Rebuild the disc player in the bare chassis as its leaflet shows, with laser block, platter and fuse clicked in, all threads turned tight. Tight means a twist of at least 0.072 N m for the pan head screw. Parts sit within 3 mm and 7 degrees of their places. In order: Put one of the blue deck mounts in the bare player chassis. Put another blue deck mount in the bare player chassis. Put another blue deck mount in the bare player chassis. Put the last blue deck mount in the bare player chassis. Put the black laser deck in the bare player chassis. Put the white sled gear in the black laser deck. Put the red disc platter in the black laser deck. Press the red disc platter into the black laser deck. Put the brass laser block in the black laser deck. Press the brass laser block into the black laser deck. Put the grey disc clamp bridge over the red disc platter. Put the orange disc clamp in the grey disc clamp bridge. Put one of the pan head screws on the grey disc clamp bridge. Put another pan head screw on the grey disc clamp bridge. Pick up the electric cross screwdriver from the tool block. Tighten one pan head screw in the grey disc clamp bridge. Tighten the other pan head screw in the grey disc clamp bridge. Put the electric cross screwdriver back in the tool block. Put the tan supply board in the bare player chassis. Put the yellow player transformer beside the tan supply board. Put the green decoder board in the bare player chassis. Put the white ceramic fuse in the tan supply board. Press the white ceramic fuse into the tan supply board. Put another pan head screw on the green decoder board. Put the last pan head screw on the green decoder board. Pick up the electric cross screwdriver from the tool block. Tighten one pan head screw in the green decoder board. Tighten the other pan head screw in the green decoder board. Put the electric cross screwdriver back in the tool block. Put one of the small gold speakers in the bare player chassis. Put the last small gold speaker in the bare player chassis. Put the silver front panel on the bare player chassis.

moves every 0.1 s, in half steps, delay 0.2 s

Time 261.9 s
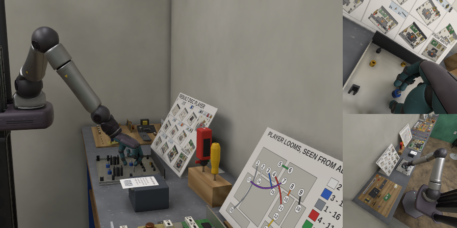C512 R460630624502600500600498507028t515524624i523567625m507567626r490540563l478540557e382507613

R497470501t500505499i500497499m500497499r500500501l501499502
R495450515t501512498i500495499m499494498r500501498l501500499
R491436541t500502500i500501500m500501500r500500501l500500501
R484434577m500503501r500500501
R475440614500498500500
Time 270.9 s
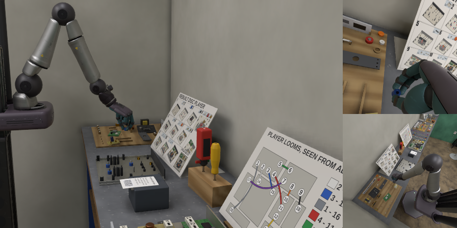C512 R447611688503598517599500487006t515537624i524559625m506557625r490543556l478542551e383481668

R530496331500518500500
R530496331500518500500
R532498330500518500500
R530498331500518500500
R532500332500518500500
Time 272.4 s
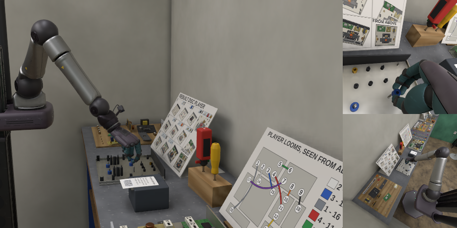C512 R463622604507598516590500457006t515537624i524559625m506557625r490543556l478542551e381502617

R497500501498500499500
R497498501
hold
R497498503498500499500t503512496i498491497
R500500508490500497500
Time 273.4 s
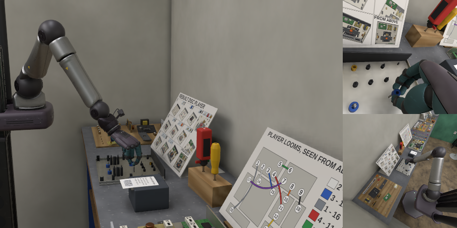C512 R464624606510599507590494457006t516537624i523559625m506557625r490543556l478542551e388500624

R498530499
R497532501
R497524501t501512496
hold
hold
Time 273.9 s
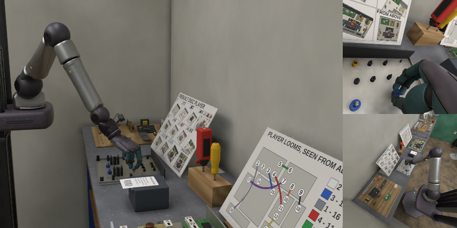C512 R464629605510599506590494457006t516537624i523559625m506557625r490543556l478542551e391504623

hold
hold
hold
hold
R496498505
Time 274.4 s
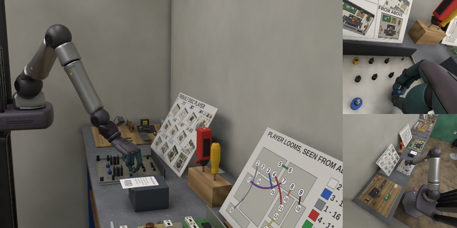C512 R464630605510599506590494457006t515537624i523559625m506557624r490543556l478542551e391504623

hold
hold
hold
Rt500507498i499495498m500497498
Rt500501500i500499500m500499500
Rt500498500i500502500m500502500
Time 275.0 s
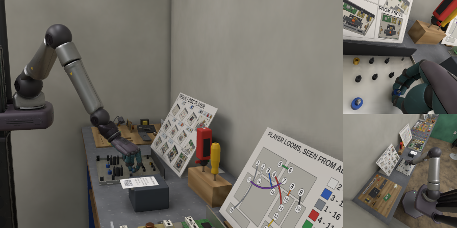C512 R464630606510599506590493457007t515537624i523559625m506557625r490543556l478542551e391504624

Rt501496500i500504500m500504500
Rt501490500i500509500m500510500r500499502l500499501
Rt500488501i500513500m500514500r500498504l501498503
Ri500508500m500510500r501497505l501498506
Rt500495500i500503500m500504500r500499506l500499504
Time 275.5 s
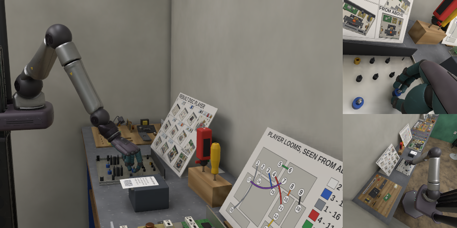C512 R464630606510599506590494457022t515529624i524567625m506566625r490542557l478541552e391504624

Rt500497500l500500502
Ri500499500r500501503l500500502
Rt500499500r500500502
Rr500500502
R497490501l501500501
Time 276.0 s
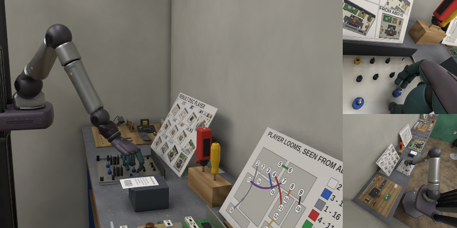C512 R464630606510599506590494457035t515522624i523572625m506572625r490541565l478540558e391504624

R497472501t500499500
R498446506
R501418517l500499501
R503412545
R508428588
R510454621
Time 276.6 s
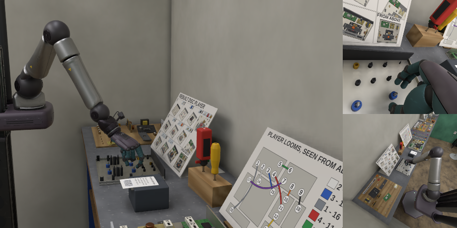C512 R464620608510599506590493457036t515521624i523572625m506572625r490541566l479539559e387497628

R513478634
R511490619
R507496592
R504496562
R502498534
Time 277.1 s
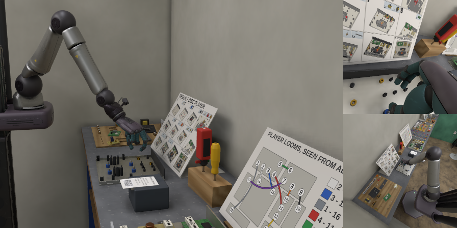C512 R466614630510599506590494457036t515521624i524572625m506572625r490541566l478539560e392490651

R500498515
hold
hold
hold
Rt500497501i500504501m500496499
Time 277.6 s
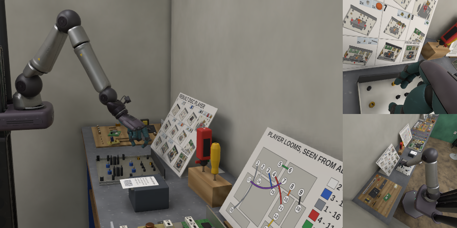C512 R467614636510599506590494457036t515521624i524572625m506572625r490541566l478539560e393489655

Rt500488502i498515502m499484489
Rt500476501i495522501m499474471
Rt500474498i493526497m500479461
Rt500479496i494519496m501489467
Rt500489497
Rm501498493
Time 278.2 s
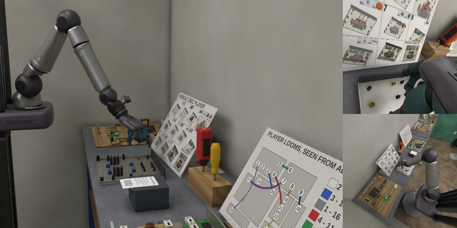C512 R467614636510599506590494457065t515493624i517602625m505544584r490541566l478539560e393489655

Rm500500495
hold
hold
hold
hold
hold
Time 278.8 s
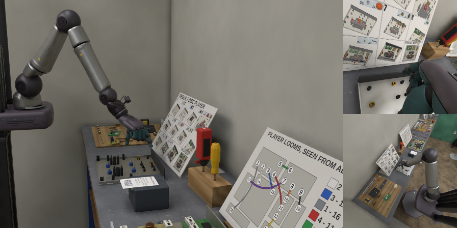C512 R467614636510599506590494457072t515488623i515606624m506544574r490541566l478539560e393489655

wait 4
R497476501t500504501i499496501
R497448501t500515501i499482499
R496408505t500517498i500483497
R493378510t500513495i500486491
R487356521t500511488i501488484
R482346532t501510485i501489487
R477346547t502512488i502491493
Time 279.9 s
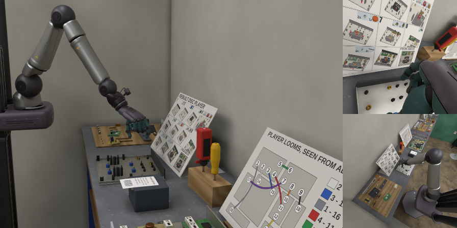C512 R467600637510599506590493457042t515507620i515584618m506544574r490541566l478539560e381480661

R471352564t501505494i501498499
R466368588t500503498i500497500
R462390608i500499500
R462424628t500504499i500496499m500500498r500500499l501501499
R468458641t500501500i500499500m501500500r500499500l501500500
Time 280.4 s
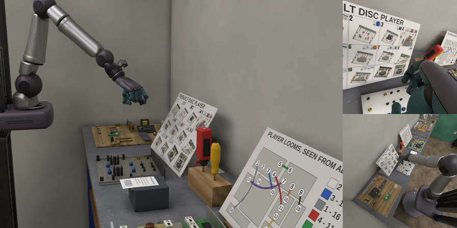C512 R462570649510599506590493457025t516519606i517573608m506544574r490541566l478539560e357472674

R480496651499504502500t500504500i500496499m500500499r500500499l500500499
R492526653499508502500t500499500i500499500m500500501r500500501l500500501
R504552648501514504500t500503499i500497499m500500499r500500499l500500499
R514566643501520504500t501500500i500503500m500500501r500500501l500500501
R522576637502526507500
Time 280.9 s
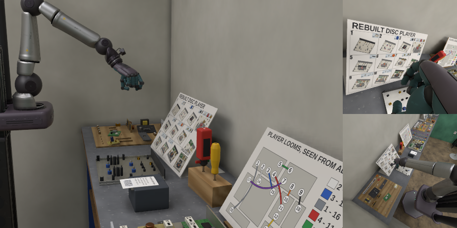C512 R457566678509599506589494455020t516522606i517569607m506544574r490540566l479539559e352471679

R528582632502528507500t500499501
R531586629502530507500i500501501e588552607
R534588626502532507500
R535586624504534508500
R533584623504536508500
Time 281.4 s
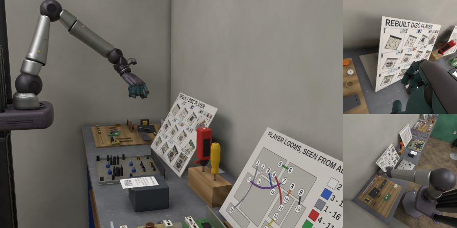C512 R463582705506600505580499439021t517522607i517572608m506544574r490540566l478539560e369480700

R528582626506536508500
R523580629505538510500
R516576629505540510500
R509574631508540509500
R497576629508538509500
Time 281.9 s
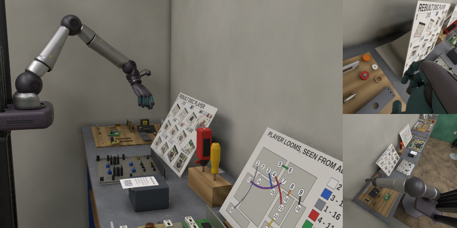C512 R469598731501600507561505421021t517522607i517572608m506544574r490540566l478539560e384498719

R487580622508536507500
R481588601506528506500
R481590574505522504500
R485582541
R492564518
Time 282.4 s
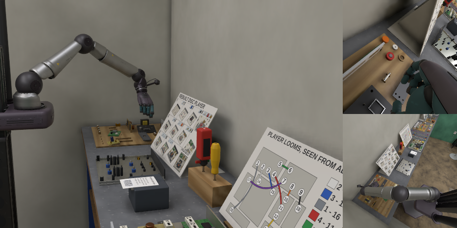C512 R468615756498599511539511409021t517522607i517572608m506544574r490540566l478539560e391520732

R496540505
hold
hold
hold
hold
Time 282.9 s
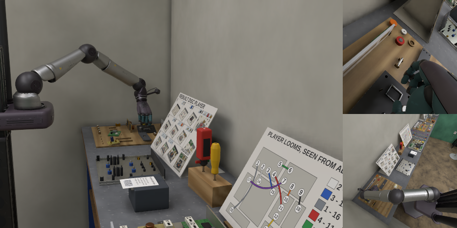C512 R467626760498599512536512407021t517522607i517572608m506544574r490540566l478539560e393526734

hold
hold
R499498496
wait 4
R497504495
R496512492499502502500
R495522494
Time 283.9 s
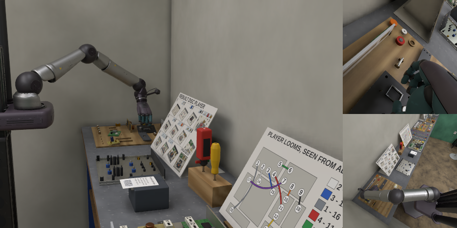C512 R467626760498599512536512407021t517522607i517572608m506544574r490540566l478539560e393526734

R497530497
R497532501
R499528502
R497520501
hold
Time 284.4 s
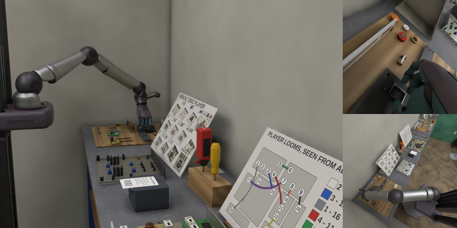C512 R467631760497599512535512407021t517522607i517572608m506544574r490540566l478539560e394530735

hold
R499500497
hold
Ri499500500
Rt501505500i500495500
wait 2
Ri500495501
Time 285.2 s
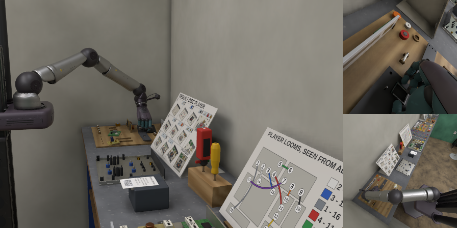C512 R467633760497599512535512407017t517524607i517569607m506544574r490540566l478539560e394531735

Rt500501500
Rt500498499i500499500
Rt500503498i500497498m500500499r500500499l501500499
Rt500508497i501494497m500500497r500500497l501500497
Rt501510497i502491496
